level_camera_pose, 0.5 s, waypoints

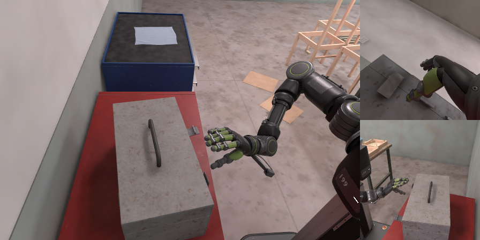R 122 518 405, -89 24 -39, -23 -97 -9, 83, tips 16 -1 114, 25 99 110, 7 102 115, -11 102 110, -29 97 91. Camera 1585, 4 69 72, 100 -5 0
R531630351411524461477403491083t500500500i500500500m500500500r500500500l500500500

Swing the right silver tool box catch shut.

R527640379410523462478403492083i500501500l500501500
